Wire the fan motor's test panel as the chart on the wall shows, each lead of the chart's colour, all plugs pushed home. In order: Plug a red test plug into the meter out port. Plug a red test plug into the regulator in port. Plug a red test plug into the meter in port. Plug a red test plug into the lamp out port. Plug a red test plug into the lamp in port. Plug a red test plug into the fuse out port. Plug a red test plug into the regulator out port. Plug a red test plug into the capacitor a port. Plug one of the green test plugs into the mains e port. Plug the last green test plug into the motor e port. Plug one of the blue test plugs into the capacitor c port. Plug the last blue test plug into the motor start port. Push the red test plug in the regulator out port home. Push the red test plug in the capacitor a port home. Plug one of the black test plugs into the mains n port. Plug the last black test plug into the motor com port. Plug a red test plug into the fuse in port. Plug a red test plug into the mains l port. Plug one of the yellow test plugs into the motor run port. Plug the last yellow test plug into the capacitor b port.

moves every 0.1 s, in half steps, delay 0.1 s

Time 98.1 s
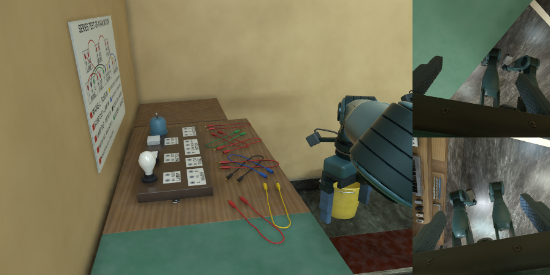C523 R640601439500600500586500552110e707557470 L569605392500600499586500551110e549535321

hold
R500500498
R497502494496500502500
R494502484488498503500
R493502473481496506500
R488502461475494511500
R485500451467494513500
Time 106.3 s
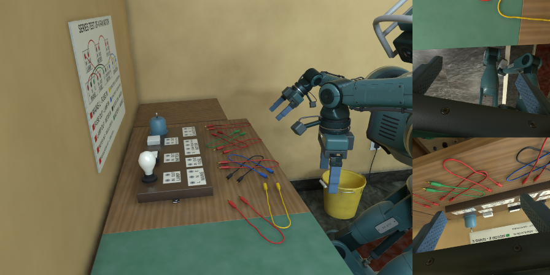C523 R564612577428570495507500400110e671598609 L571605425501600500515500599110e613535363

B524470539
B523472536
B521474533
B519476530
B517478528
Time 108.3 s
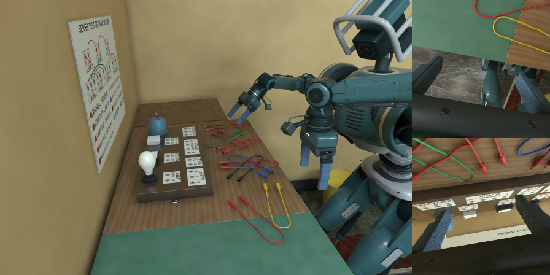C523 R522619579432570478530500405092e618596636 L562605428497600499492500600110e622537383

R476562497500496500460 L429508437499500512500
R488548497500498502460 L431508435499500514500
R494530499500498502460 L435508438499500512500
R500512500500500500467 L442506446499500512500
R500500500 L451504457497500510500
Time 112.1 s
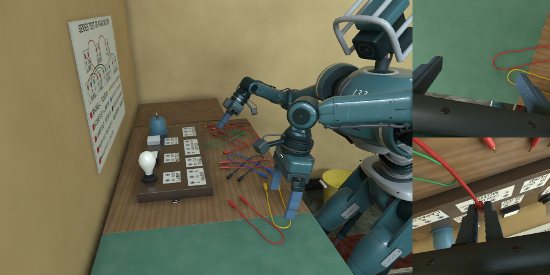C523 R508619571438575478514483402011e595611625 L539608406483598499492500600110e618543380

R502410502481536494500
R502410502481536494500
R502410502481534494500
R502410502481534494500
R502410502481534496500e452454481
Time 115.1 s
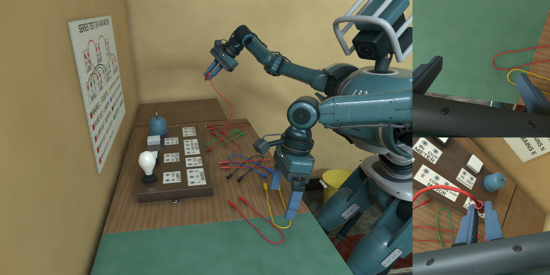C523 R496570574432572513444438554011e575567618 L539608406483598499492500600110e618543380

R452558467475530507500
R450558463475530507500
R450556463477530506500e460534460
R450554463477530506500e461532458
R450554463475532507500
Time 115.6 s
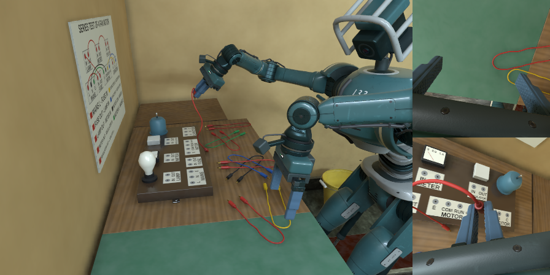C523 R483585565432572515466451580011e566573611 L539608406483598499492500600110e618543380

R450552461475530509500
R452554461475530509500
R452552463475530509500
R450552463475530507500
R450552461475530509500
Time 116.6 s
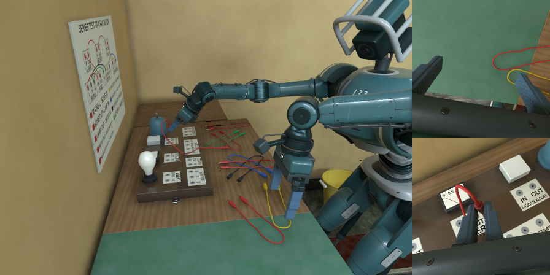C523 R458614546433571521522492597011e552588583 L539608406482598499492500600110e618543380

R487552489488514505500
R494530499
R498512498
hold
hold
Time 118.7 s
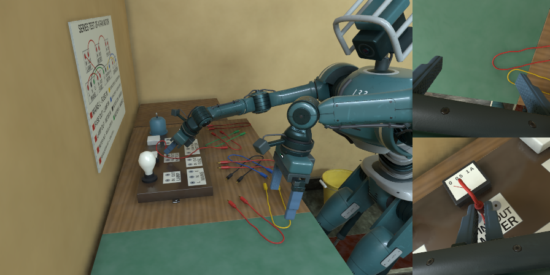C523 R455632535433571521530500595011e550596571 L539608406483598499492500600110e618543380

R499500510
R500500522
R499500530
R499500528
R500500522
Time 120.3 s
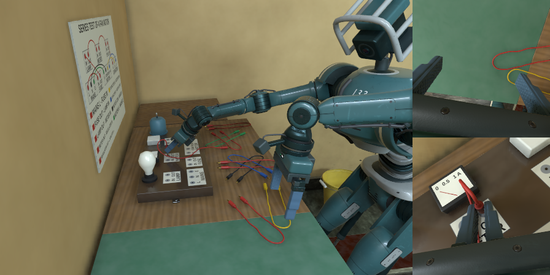C523 R455633542433571521530500595011e551597575 L539608406482598499492500600110e618543380

hold
hold
hold
R500516500
R500526500
R500534500
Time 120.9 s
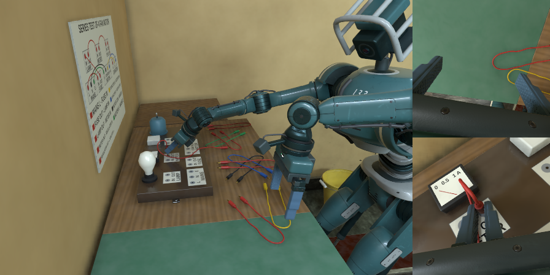C523 R455634542432570522530500595011e552598575 L539608406482598499492500600110e618543380

R500534500e502504500
R500536502e502506500
R500538502
hold
hold
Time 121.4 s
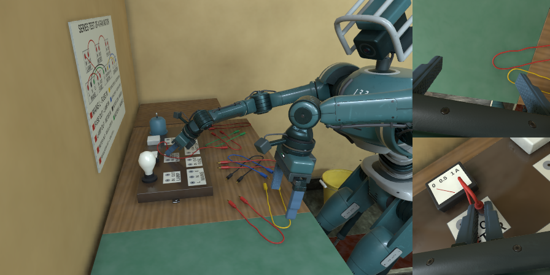C523 R455637542431569522530500595011e552598576 L539608406482598499492500600110e618543380

R502520500
R502508500
R502502500
R502498500
hold
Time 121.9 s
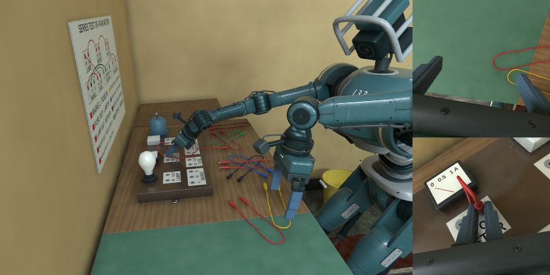C523 R455637542432570521530500595011e552598576 L539608406483598499492500600110e618543380

hold
R502498500500502500517
hold
R500500500500500498500
hold
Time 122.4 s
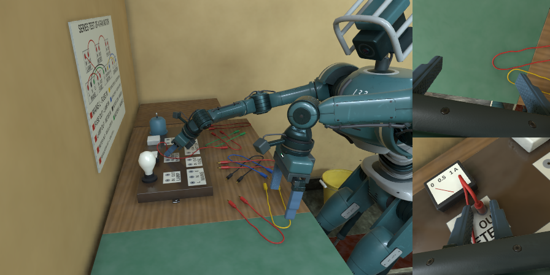C523 R455636542433571522531500595028e552598575 L539608406482598499492500600110e618543380

hold
hold
R521478494
R543456486502500500500
R549446485509496493500
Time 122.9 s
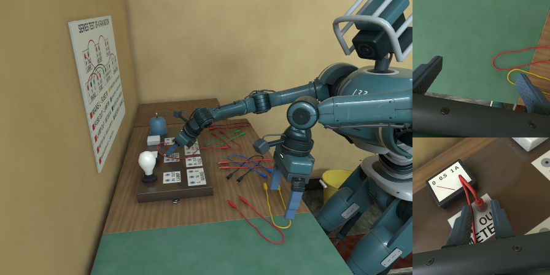C523 R457633541433571521530500595028e552598576 L539608406483598499492500600110e618543380

R545450485516492482500
R537456488522490476500
R531460493523488471500
R528464499525486469500
R527464505523486469500e492454483
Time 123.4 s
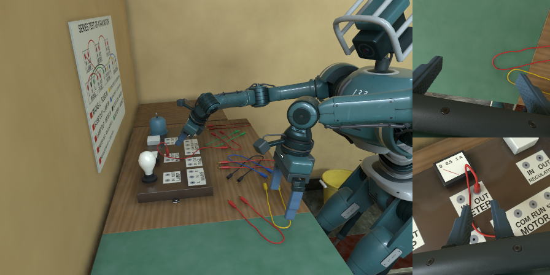C523 R468622539444578528520480596028e550591577 L539608406483598499492500600110e618543380

R531474513521486470500e493462489
R534482521521484470500
R539492524519484468500
R539494526519484468500
R541496526517484468500
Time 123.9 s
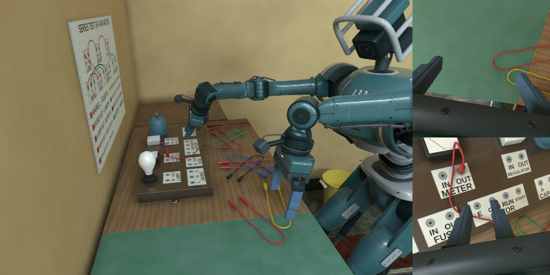C523 R476616543462585537498459591028e549583575 L539608406483598499492500600110e618543380

R541498526517484466500
R541500526515484466500
R539500524513484467500e501482508
R539500524512482465500e503470512 Le500496502
R539498526510482465500e503462512
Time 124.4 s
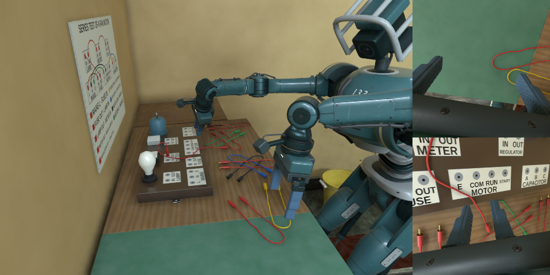C523 R487616549481588544471452583028e550580577 L539608406483598499492500600110e618543380

R541502526508484465500e505466514
R541502524508484465500e505466510
R541506524506484465500e505472510
R539508524504484463500e505468506
R539512524504484463500e504474504
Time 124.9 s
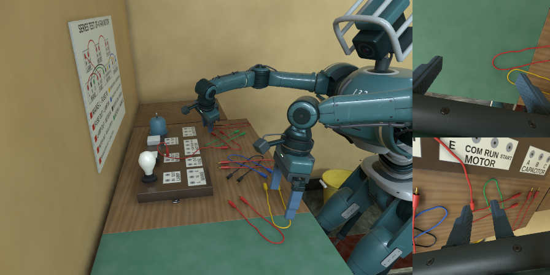C523 R497617556502587550444460573028e551571580 L539608406482598499492500600110e618543380

R536516522502484464500e502478500
R532524519500484464500e499486494
R526532517500484464500e496492484
R519538512498484462500e493498473
R513542509496484464500e491512471
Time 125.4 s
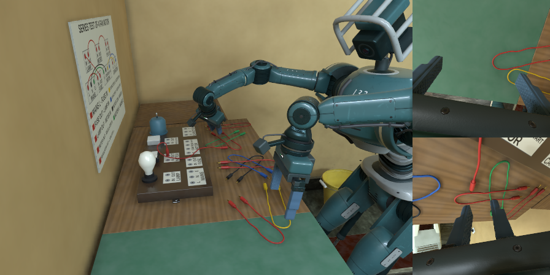C523 R506623561522582553424481562028e551566579 L539608406483598499492500600110e618543380

R509544505497488468500e491528471
R506544503497490474500
R502528502498494484500
R502510500
hold
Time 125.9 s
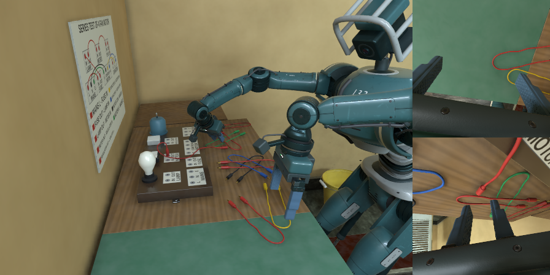C523 R507632562536577553417501555028e549572573 L539608406483598499492500600110e618543380

hold
R501504514497516506500
R505510528493530511500
R510516535491538511500
R511518531489538511500
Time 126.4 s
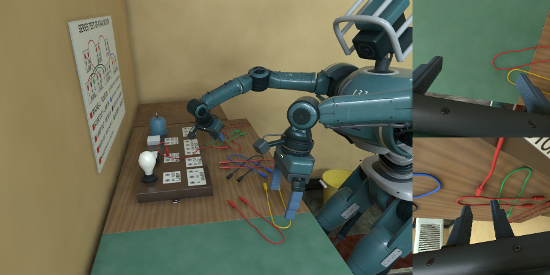C523 R508633566539580546425499566028e550573576 L539608406482598499492500600110e618543380

R514524523489538511500
R518530516491536511500
R517538510493532509500e516508541
R515540507493526507500
R510536503494514505500
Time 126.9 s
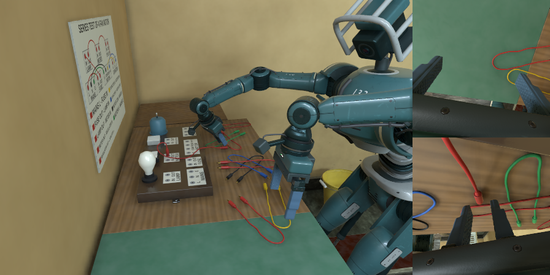C523 R512641571543587526449499586028e553575589 L539608406482598499492500600110e618543380

R506530503
R502518502500500500500
R500508500
hold
R500500500500500500472
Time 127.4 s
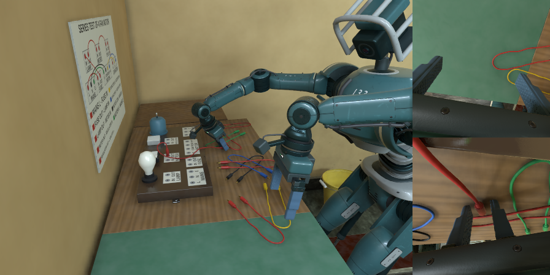C523 R513646571543587523453500588028e554578591 L539608406483598499492500600110e618542380

hold
hold
hold
hold
hold
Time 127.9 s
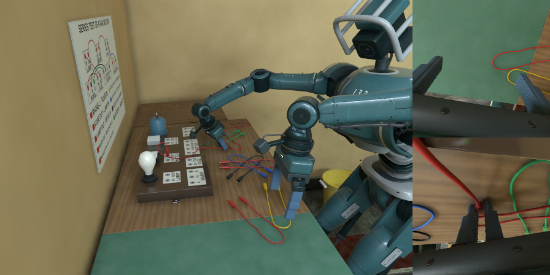C523 R513646571543587523453500588011e554578591 L539608406483598499492500600110e618542380

hold
hold
hold
R500472500499500506500
R498442500497502512500
R492426501492502523500
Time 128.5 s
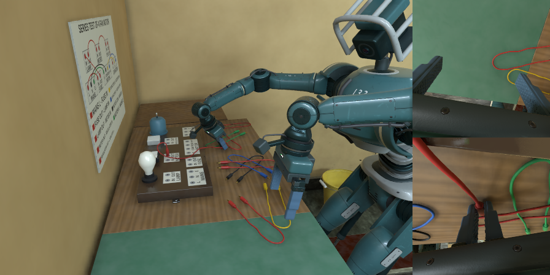C523 R513645571542588523453499588011e555577592 L539608406483598499492500600110e618542380

R484428500489502531500e531450547
R472434501488502535500
R460440502488504537500
R446456504486504538500
R436468505486504538500
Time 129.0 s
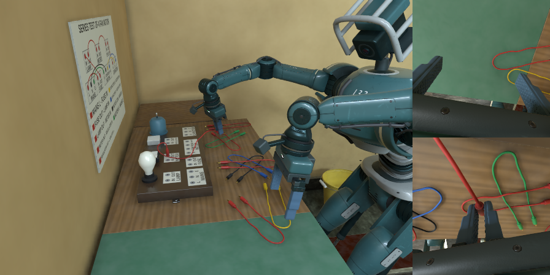C523 R508627571516598514456495590011e562566603 L539608406483598499492500600110e618543380

R428480505486504538500
R426488506486502538500
R426494506486502538500
R426498506486504538500e507508511
R424498504484504538500
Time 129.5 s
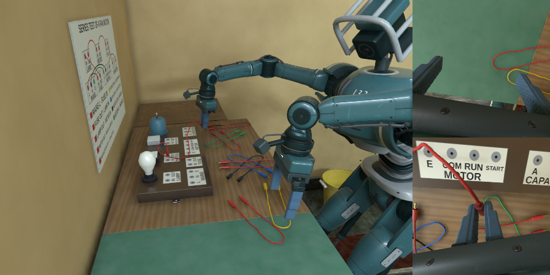C523 R490622572484599501461492592011e565567608 L539608406482598499492500600110e618543380

R426498506484502536500
R426500506484502536500
R424500506484502538500
R426502506482502538500
R426502506482502536500e496524498
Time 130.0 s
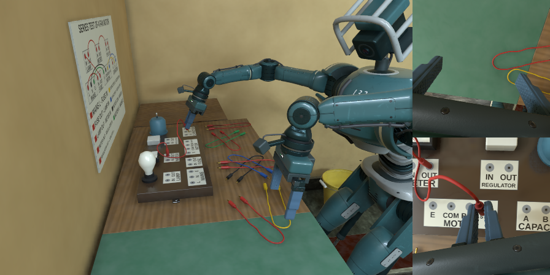C523 R470621574453587488466494594011e565571609 L539608406482598499492500600110e618543380

R426506506482502536500
R430510503484502536500
R448524501487502530500
R466530502490502521500
R486524501493500511500
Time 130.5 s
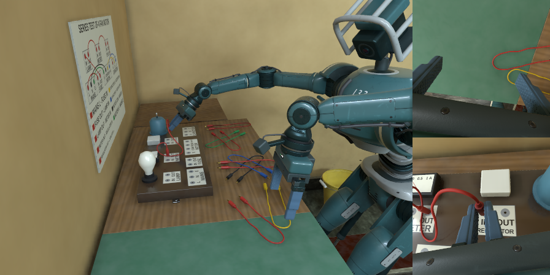C523 R453624575429567478469498595011e564579608 L539608406483598499492500600110e618543380

R496510500
hold
hold
hold
hold
R500512496
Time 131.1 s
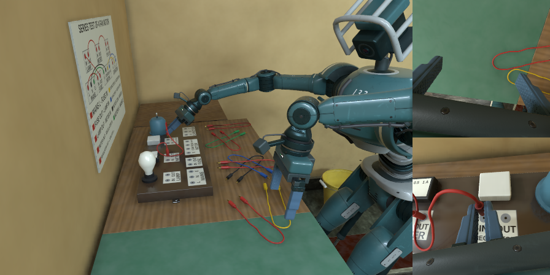C523 R451626575426563476469500595011e564582607 L539608406483598499492500600110e618543380

R499520492
R499526492
R500520498
R500512502
R500504502
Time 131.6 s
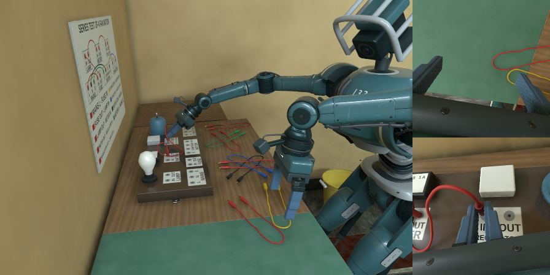C523 R451631574426563476469500595011e563584606 L539608406483598499492500600110e618543380

hold
hold
R498502500
R498504500
R498506500
R500508500
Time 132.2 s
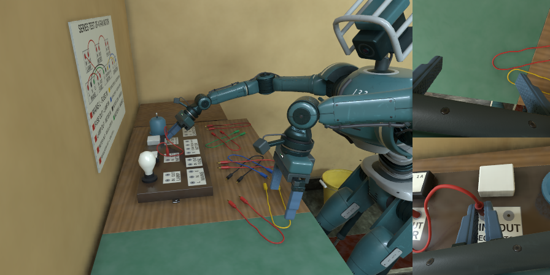C523 R451632574426563476469500595011e563585606 L539608406483598499492500600110e618543380

R500510500
R500510500
R500508500
hold
hold
R500516500
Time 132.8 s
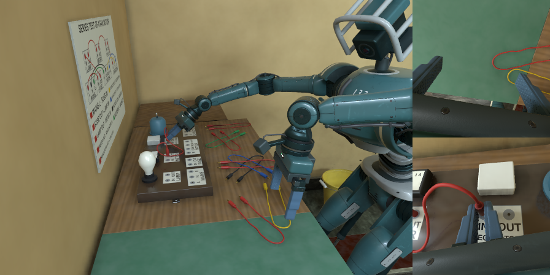C523 R451633574426562476469500595011e563586606 L539608406482598499492500600110e618543380

R500526500
R502534500
R502534500
R500536500
R500536500
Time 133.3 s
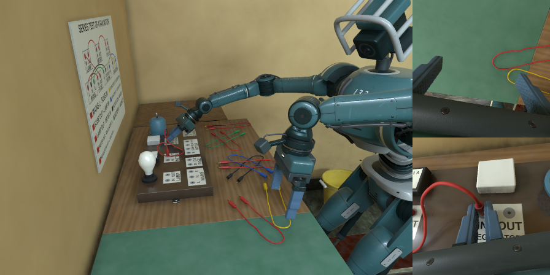C523 R451635574425561476469500595011e563587606 L539608406482598499492500600110e618542380

R502530500
R502528500
R502518500
R502508500e494490497
R502502500
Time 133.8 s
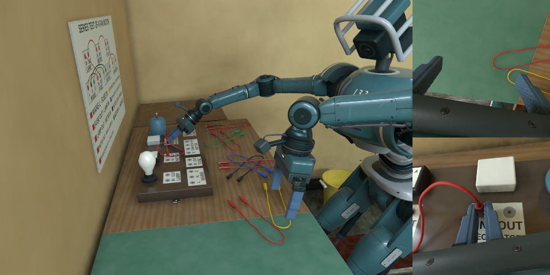C523 R451636574425561475469500595011e563588606 L539608406482598499492500600110e618543380

R502498500
R502496500
hold
hold
R502496500500500500517
hold
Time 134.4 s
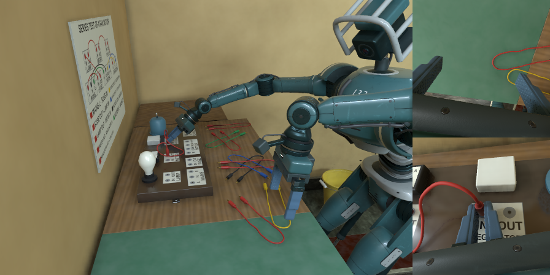C523 R451636574426563476469500595011e563586606 L539608406483598499492500600110e618543380

hold
hold
hold
hold
R523480508
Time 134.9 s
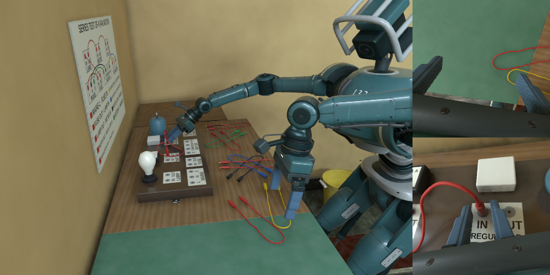C523 R451636574426563476469500595028e563586606 L539608406482598499492500600110e618543380

R546460515504500500500
R554452521514496501500
R548458515524492502500
R537464512534490500500
R531466509538488500500
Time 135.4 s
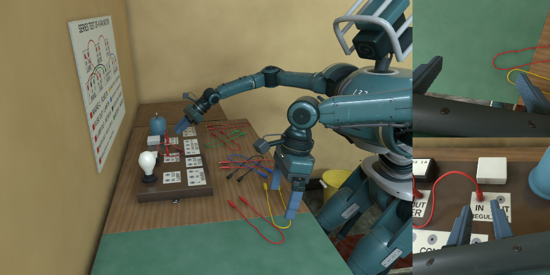C523 R461626578426564481466488593028e570580615 L539608406483598499492500600110e618543380

R525466509538488500500
R521464510538488500500
R519462510538488498500e502468500
R519464510538488496500
R523468512538486496500
